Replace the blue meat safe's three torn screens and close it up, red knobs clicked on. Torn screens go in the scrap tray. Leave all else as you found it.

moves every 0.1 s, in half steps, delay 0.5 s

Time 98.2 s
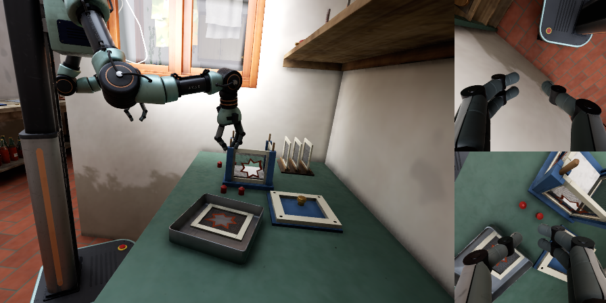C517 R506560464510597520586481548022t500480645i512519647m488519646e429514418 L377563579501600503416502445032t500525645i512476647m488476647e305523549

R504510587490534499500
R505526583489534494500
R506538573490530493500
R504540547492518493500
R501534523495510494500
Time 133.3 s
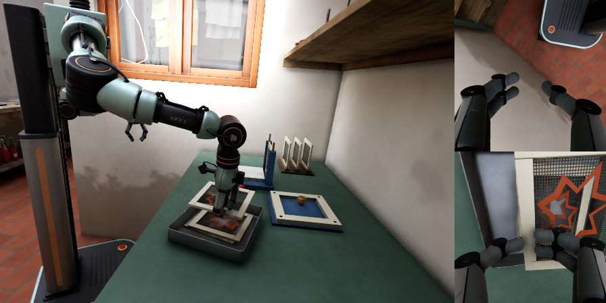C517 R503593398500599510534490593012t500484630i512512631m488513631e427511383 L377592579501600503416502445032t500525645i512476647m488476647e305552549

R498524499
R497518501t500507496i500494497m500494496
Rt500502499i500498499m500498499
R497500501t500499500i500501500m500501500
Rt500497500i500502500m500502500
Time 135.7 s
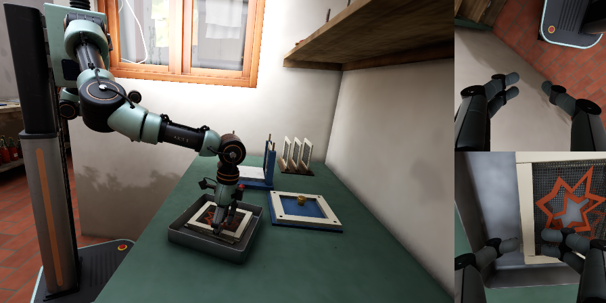C517 R503603397498600503535498594028t500477630i512522631m488522630e428523391 L377592579501600503416502445032t500525645i512476647m488476647e305552549

hold
hold
hold
Rt500494506i500506506m500506506
Rt500478515i500522515m500522515
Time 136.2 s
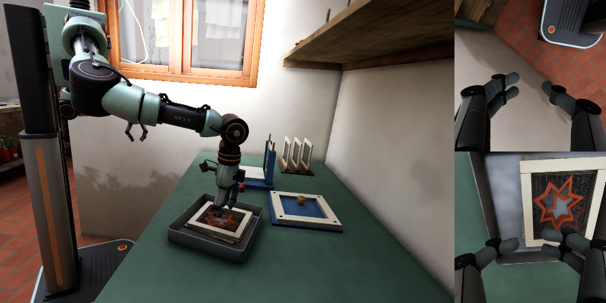C517 R503591397498600503535498594028t500477630i512522631m488522630e428514385 L377592579501600503416502445032t500525645i512476647m488476647e305552549

Rt500464517i500540516m500540517
Rt500460510i500544509m500544509
Rt500472503
Rt500482498i500515498m500516498
Rt500491498i500505499
hold
Rt500503500i500496500m500495500
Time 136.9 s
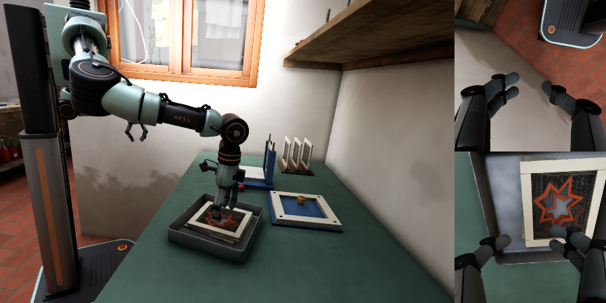C517 R503591397498600503535497594068t500457644i512543645m488542645e428513385 L377592579501600503416502445032t500525645i512476647m488476647e305552549

R501496503500506500500t500512500i500488500m500487500
R507494504498514499500t500512500i500488500m500488500
R513492504499524497500t500510499i500489499m500489499
R515492505499532496500t500507500i500489500m500489500
R517492507499536496500t500505500i500489500m500488500
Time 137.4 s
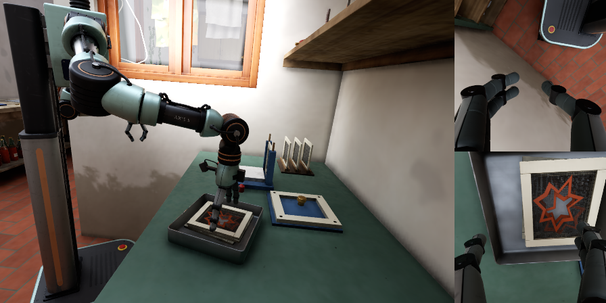C517 R503591397498600503535497594126t500425646i512574647m488574646e428513385 L377592579501600503416502445032t500525645i512476647m488476647e305552549

R517490507499536497500t500505500i500488500m500487500
R517490505499536497500t500506500i500489500m500488500
R517492505497536495500t500508500i500488500m500488500
R517492507497536495500t500508500i500488500m500488500
R517490507499536496500t500509500i500488500m500488500
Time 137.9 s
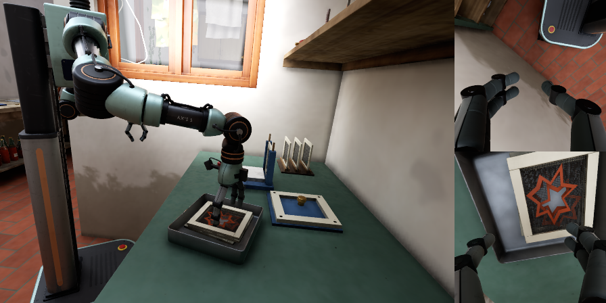C517 R506591398500600503550497586100t500440646i512557647m488557646e429515387 L377592579501600503416502445032t500525645i512476647m488476647e305552549

R517490505499538496500t500509500i500488500m500488500
R515492505499538496500t500509500i500488500m500488500
R513492504499536496500t500509500i500488500m500488500
R513490506499536496500t500512500i500493500m500495500
R515488507499536497500t500512500i500494500m500495500
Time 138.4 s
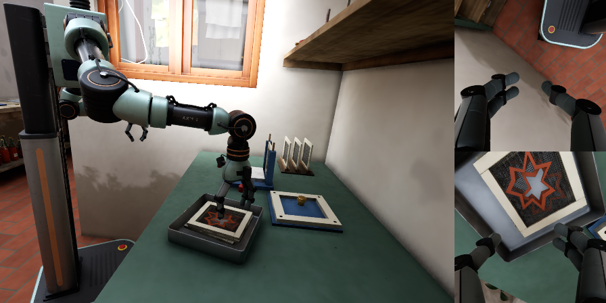C517 R511589400504600501576497565073t500450646i512540647m488539647e431518390 L377592579501600503416502445032t500525645i512476647m488476647e305552549

R515488507499536497500t500513500i500496500m500497500
R515488507499536496500t500506500i500499500m500499500
R513490506499536496500t500504498i500495499m500495499
R513490504499534496500t500504500i500499500m500499500
R511490504499534497500t500505499i500497499m500497499
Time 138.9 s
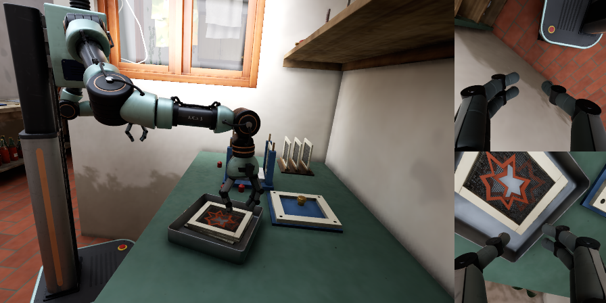C517 R516587401507600499594494534043t500463646i512524647m488523647e433520393 L377592579501600503416502445032t500525645i512476647m488476647e305552549

R509490505499526497500t500510497i500494498m500495498
R505492506499516497500t500502500i500501500m500501500
R501494503t500502500i500499500m500498500
R498496499500502500500t500497501i500504501m500503501
Rt500499501m500502501
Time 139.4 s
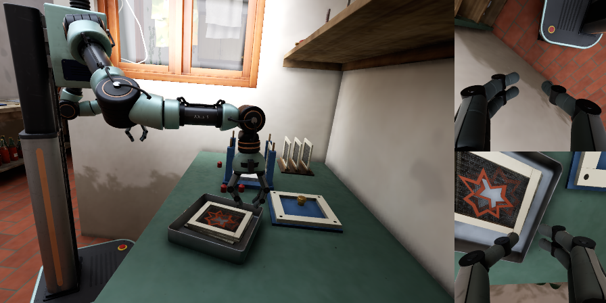C517 R520585402509599495600491501026t500475645i512519646m488519646e436522397 L377592579501600503416502445032t500525645i512476647m488476647e305552549

hold
hold
R497488501e500494500 L497492501e500494500
R497476501e500480500 L497478501e500480500
R497462501e500466500 L497462501e502466501
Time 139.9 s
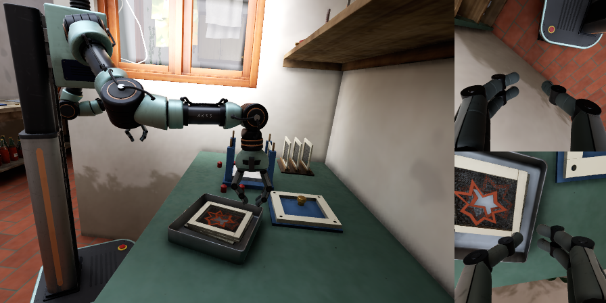C517 R522584403509599493599490487019t500481645i512517646m488517646e438522399 L377592579501600503416502445032t500525645i512476647m488476647e305552549

R497450501e501458498 L497452501e501460503
R497446501e499454496 L497448501e503460503
R497452501e501458498 L497454501e502460501
R497458501e500460500 L497460501e501460498
R497460501e499462502 L497462501e501460498
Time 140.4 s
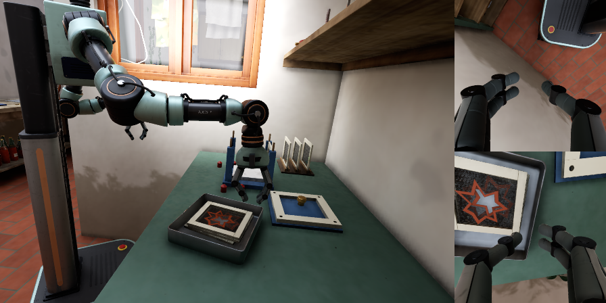C517 R522581403509599493599490487022t500480645i512519646m488519647e438520399 L377589579501600503416502445032t500525645i512476647m488476647e305550549

R497456501e500460500 L498458499e501460498
R497458501e500460500 L498460499e501460498
R497458501e500460500 L497460501e500460500
R497458501e500460500 L497460501e500460500
R497460501e499462502 L497464501e501460498
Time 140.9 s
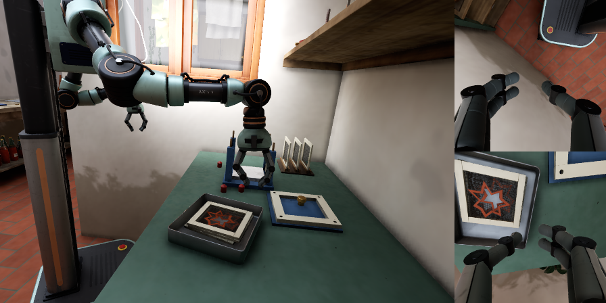C517 R522568403509599493599490487022t500480645i512519646m488519647e438509398 L377576579501600503416503445032t500525645i512476647m488476647e305539550

R497472501e499468504 L497476501e499462496
Re499484504 L497488501e499478496
hold
R498496499
hold
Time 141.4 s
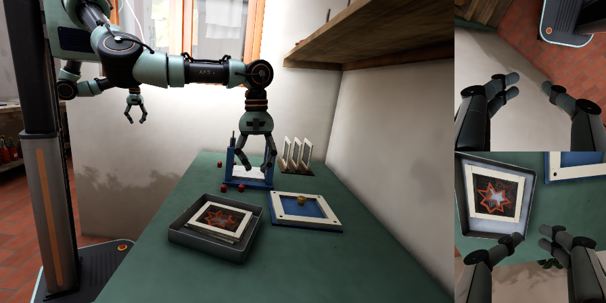C517 R522557403509599494599490487022t500480645i512519646m488519647e438498398 L377565579501600503416503445032t500525645i512476647m488476647e305528550

hold
R496496501
B503499506
B508496517
B513493530
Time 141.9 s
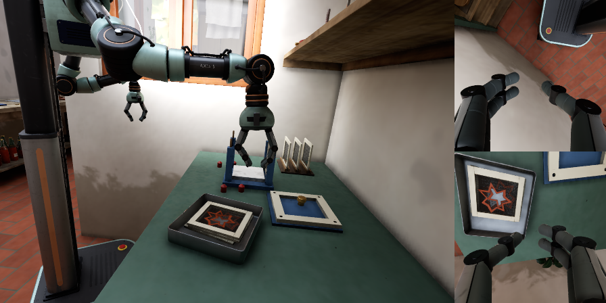C517 R523555403509599494599490487022t500480645i512519646m488519647e438494399 L377563579501600503416502445032t500525645i512476647m488476647e305523549

B518491542
B524489552
B528487560
B531486568
B533485574
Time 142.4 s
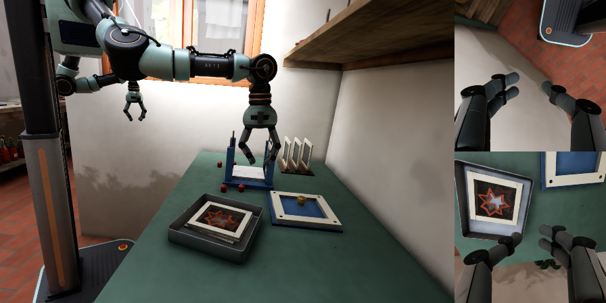C517 R527554408510599494599489491022t500480645i512519646m488519647e441494401 L376563580501600503418503442032t500525645i512476647m488476647e305523548

B535484577
B535485577
B534485576
B532486572
B530486566
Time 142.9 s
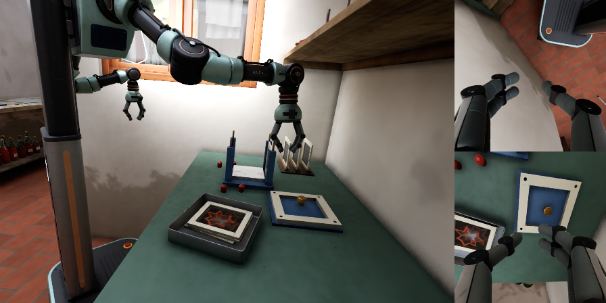C517 R557555451511599496599490512022t500480645i512519646m488519647e472494423 L372563586500600503433503426032t500525645i512476647m488476647e309523540

B528488561
B523489552
B518491541
B513493531
B508496518
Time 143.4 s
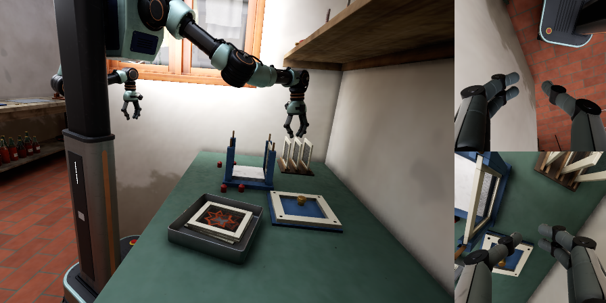C517 R580555514511599499591490540022t500480645i512520646m488519647e507494463 L366563592499600503456502410032t500525645i512476647m488476647e317523529

hold
hold
hold
hold
hold
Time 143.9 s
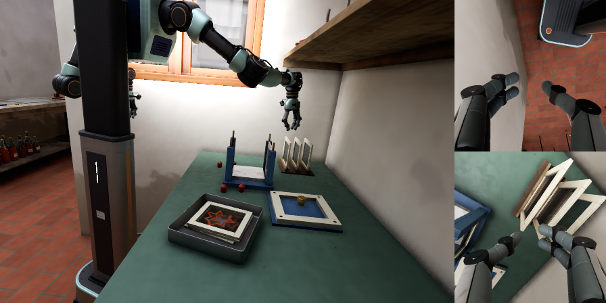C517 R585555552511599501584490554022t500480645i512520646m488519647e522493493 L361563594499600503471502404032t500525645i512476647m488476647e323523524

R500504507500508500500
R500510512502516499500
R501514516503524498500
R500516519505530497500
R500518523504534495500
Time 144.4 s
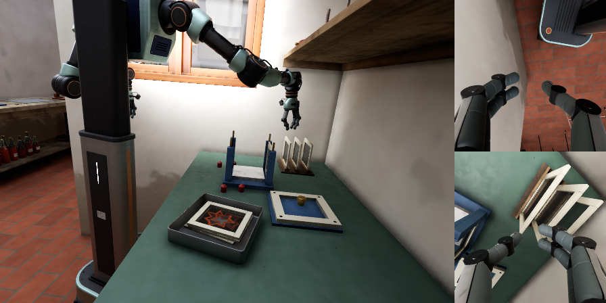C517 R585555553511599501583490554022t500480645i512520646m488519647e523494495 L360563593499600503472503404032t500525645i512476647m488476647e324523524

R500522523504538495500
R500522526504538495500
R499522524502538496500
R500518519502534496500
R500514514504532495500
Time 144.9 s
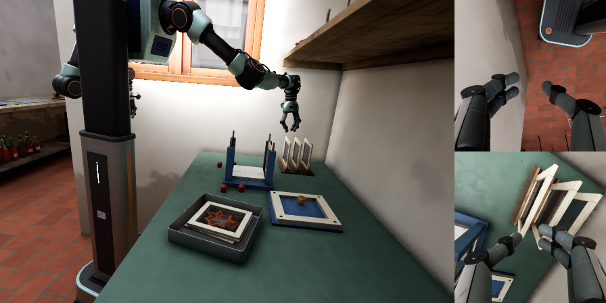C517 R586559557513599501592488536022t500480645i512520646m488519647e521496500 L360563594499600503472502404032t500525645i512476647m488476647e324523524

R498512508502526496500
R499508503502518499500
hold
hold
hold
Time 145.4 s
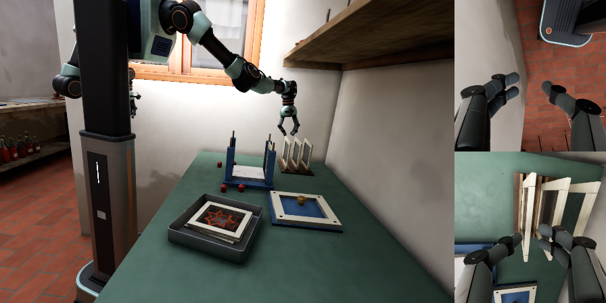C517 R587565563516599499599484503022t500480645i512520646m488519647e518499510 L360563594499600503472502404032t500525645i512476647m488476647e324523524

hold
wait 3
R498512497t500503499i500498499m500498499
R498528497t500513495i500491497m500490497
R497534499t500505500i500496500m500495500
R499530498t500502501i500498501
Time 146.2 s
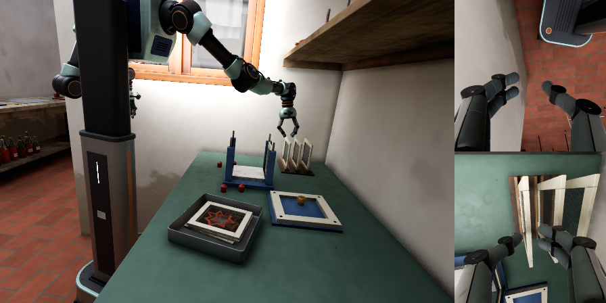C517 R587567564517599498598483492022t500480645i512520646m488519647e518500513 L360563594499600503472502404032t500525645i512476647m488476647e324523524

R497516499t500499503i500499502m500499502
Rt500502501i500497501m500497501
Rt500504500i500496500m500495500
R498498497t500505500i500495500m500494500
Rt500501500i500495500m500499500
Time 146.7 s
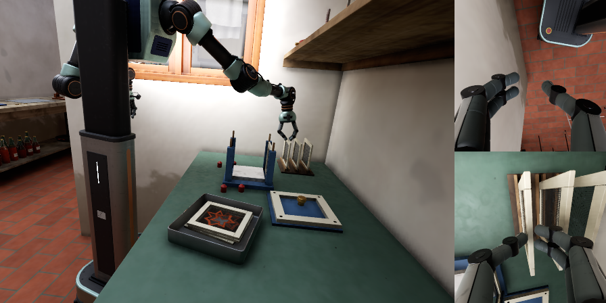C517 R587574564517599498598483492010t500487644i512514645m488513645e517500515 L360563594499600503472502404032t500525645i512476647m488476647e324523524

Rt500502499i500499500m500498499
R497494499t500516492i500489495m500487494
R497478499t500529483i500479489m500477488
R496458498501500497500t500535476i500472484m500471483
R486446500498494497500i500473484m500471483
R471442502495484496500i500472484m500470483
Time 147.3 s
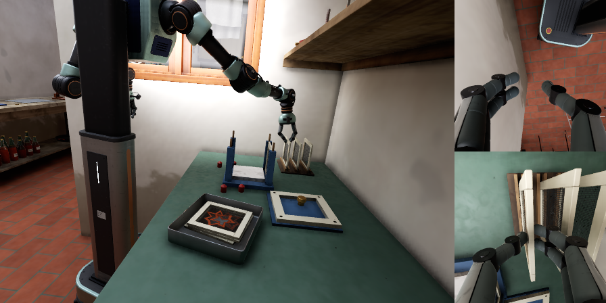C517 R587575564517599498598483492005t500489646i512511647m488511648e516501516 L360563594499600503472502404032t500525645i512476647m488476647e324523524

R454442503495474496500
R441450499497468499500
R436452493501466502500
R436454488507466503500
R430454487508464505500
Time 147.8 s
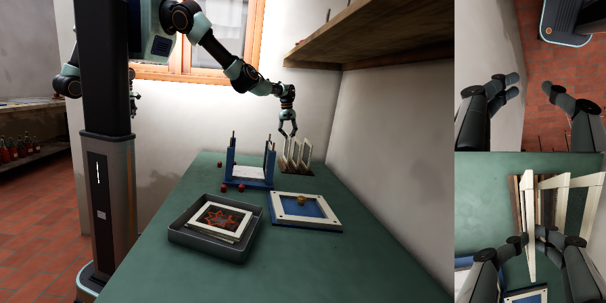C517 R586568564518598498598482493001t500492644i512510646m488510646e517501512 L360563594499600503472502404032t500525645i512476647m488476647e324523524

R426452487509464506500
R421452490508464505500
R418454497506464501500
R412458503503464498500
R413462507504464495500
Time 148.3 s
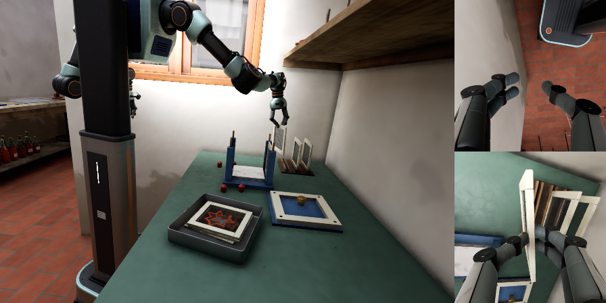C517 R572555564520598503596480521001t500492644i512510646m488510646e518500494 L360563594499600503472502404032t500525645i512476647m488476647e324523524

R415462511504464495500
R420462512504464495500
R429462514502466496500
R436464514502468499500
R454470512501476502500
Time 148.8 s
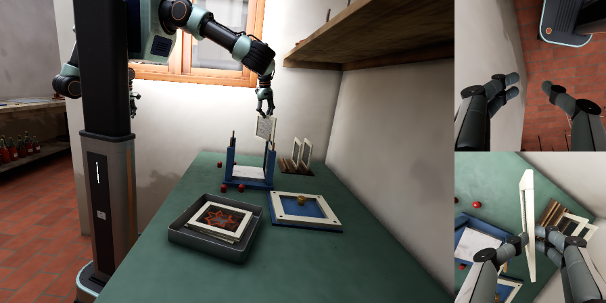C517 R550543562516598514583479551001t500492644i512510646m488510646e525481476 L360563594499600503472502404032t500525645i512476647m488476647e324523524

R467478507501484502500
R482488502501492502500
R494496499t500532478
hold
hold
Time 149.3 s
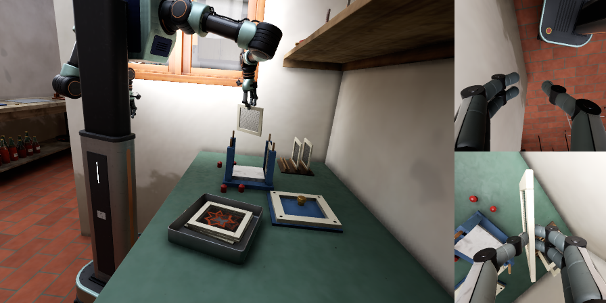C517 R530534566514597522562474574001t500492644i512510646m488510646e529469474 L360563594499600503472502404032t500525645i512476647m488476647e324523524

R497496499
hold
B495499495
B483498483
B468496467
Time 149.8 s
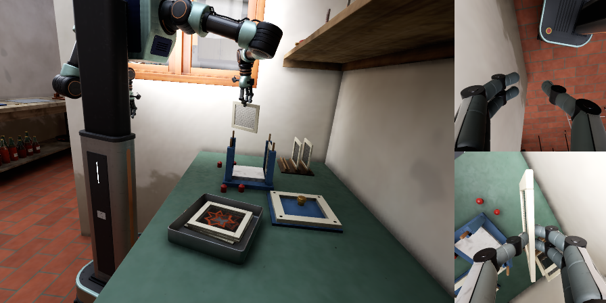C517 R526531567512597523556474579001t500492644i512510646m488510646e529469475 L360563594499600503472502404032t500525645i512476647m488476647e324523524

B458495457
B457494456
B468496467
B485498484
hold
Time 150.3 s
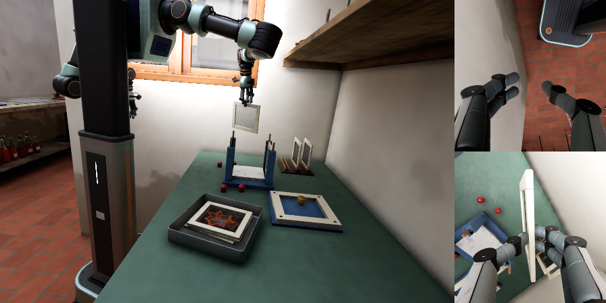C517 R526531563512597522558475578001t500492644i512510646m488510646e528469469 L362564593499600502470502405032t500525645i512476647m488476647e324523522

hold
hold
hold
hold
hold
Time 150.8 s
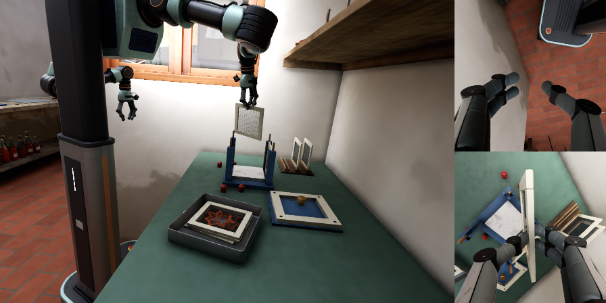C517 R526530523515596523567473569001t500492644i512510646m488510646e517469436 L366562574500600504458504409032t500525645i512476647m488476647e321523514

hold
hold
hold
R504494505499492498500t500532479i500472483
R507486499497484497500
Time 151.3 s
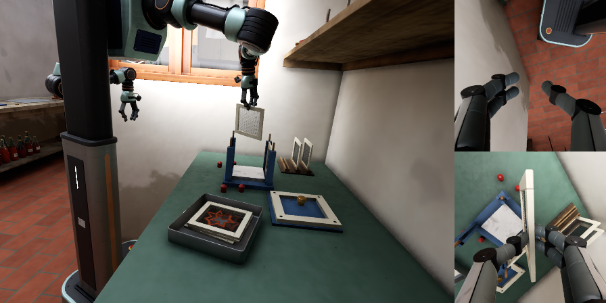C517 R527531529515597521567475570001t500492644i512510646m488510646e517469437 L367563579499600503458502409032t500525645i512476647m488476647e321523515

R511476501496476495500
R514468504495468494500
R518468509495464497500
R518470509494462500500
R512476508497462503500
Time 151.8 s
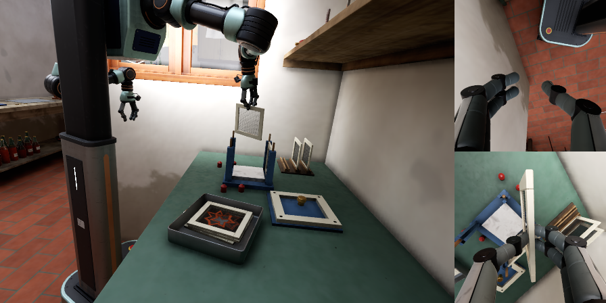C517 R527531529515597521565474571001t500491644i512510646m488510646e517469437 L367563579499600503458502409032t500525645i512476647m488476647e321523515

R508480504497462505500
R506488500497464505500
R504494502497468503500
R501500504494474500500
R495502507495482497500
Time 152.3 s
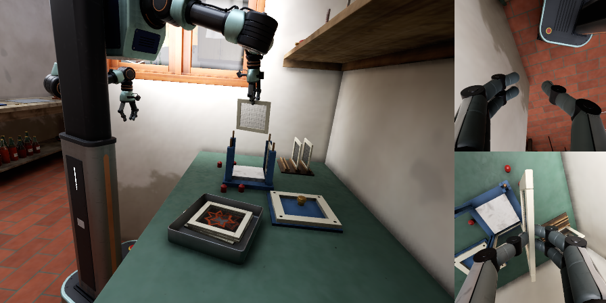C517 R532524530511597521541476588001t500491644i512510646m488509646e518471439 L367563579499600503458502409032t500525645i512476647m488476647e321523515

hold
R494498500499498498500
hold
hold
hold
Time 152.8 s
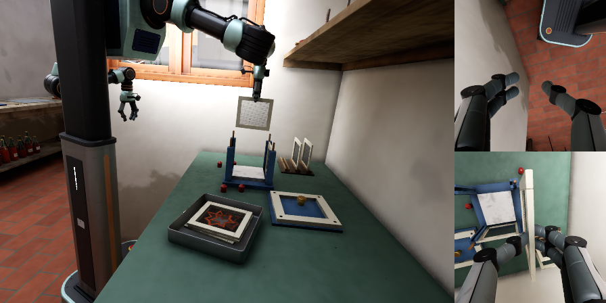C517 R534522532501598519512481597001t500491644i512510646m488509646e517480444 L367563579499600503458503409032t500525645i512476647m488476647e321523515

hold
R498498501
hold
hold
hold
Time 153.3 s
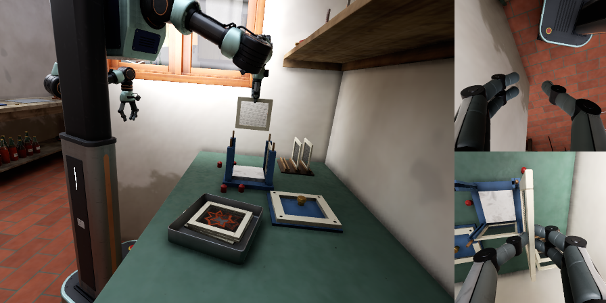C517 R533522532502598518509482598001t500491644i512510646m488509646e516483446 L367563579499600503458502409032t500525645i512476647m488476647e321523515

R494510492497498500500
R494524490494498500500
R495538491
R496544495
R497540497
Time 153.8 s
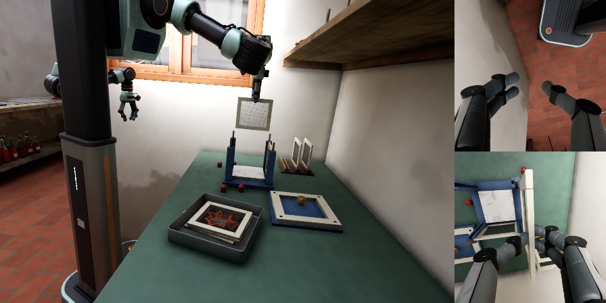C517 R534522532502598518509482598001t500491644i512510646m488509646e516484447 L367563579499600503458502409032t500525645i512476647m488476647e321523515

R497530500
R497522500
R497518500
R496510498
hold
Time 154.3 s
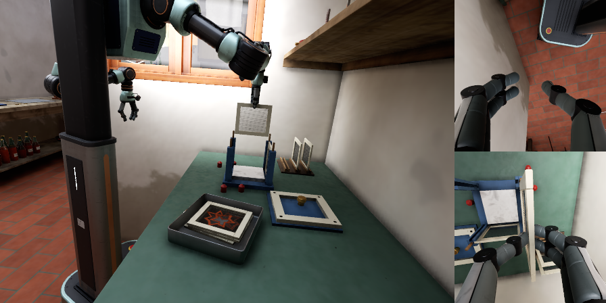C517 R533530531501599515508485599001t500491644i512510646m488509646e513489446 L367563579499600503458502409032t500525645i512476647m488476647e321523515

hold
hold
hold
R499518498
R499542498
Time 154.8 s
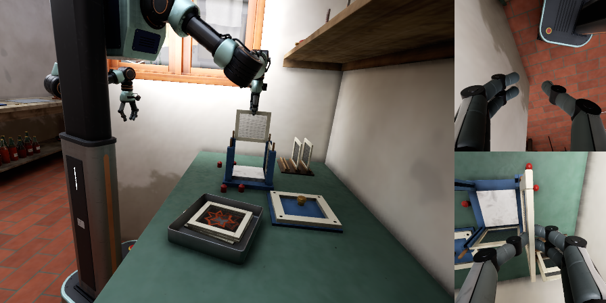C517 R533537531501599515508485598001t500491644i512510646m488509646e510493447 L367563579499600503458502409032t500525645i512476647m488476647e321523515

R497566500
R497584500
R497592500
R496590498
R496578498
R496560498t500531479i500471482m500470482
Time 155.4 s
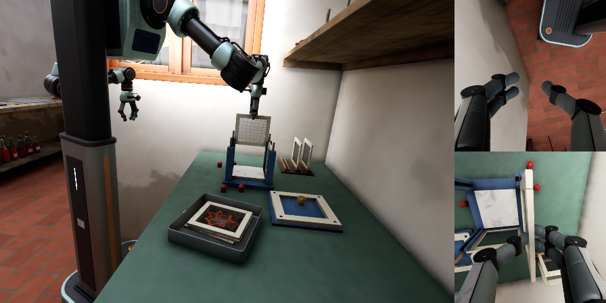C517 R533543531502599515508484598001t500491644i512510646m488509646e508496447 L367563579499600503458502409032t500525645i512476647m488476647e321523515

R499540498
R499524498
R497510497
hold
hold
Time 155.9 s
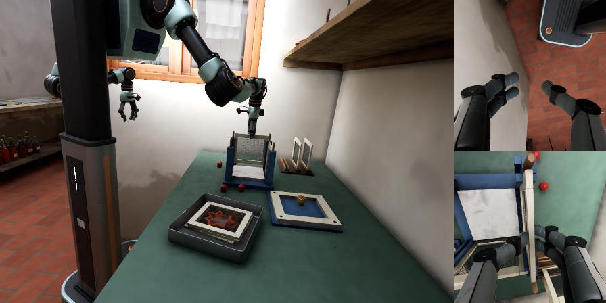C517 R533567531501599515508485598001t500491644i512510646m488509646e496510451 L367563579499600503458502409032t500525645i512476647m488476647e321523515

Rt500517492i500484493m500484493
R499496498t500501500i500499500m500499500
R499494498t500499500i500501500m500501500
R499490498t500498500i500502500m500502500
R497474500t500497499i500503499m500503499
R497458497500502500500t500501499i500498499m500498499
R498456491500512494500t500493500i500506500m500507500
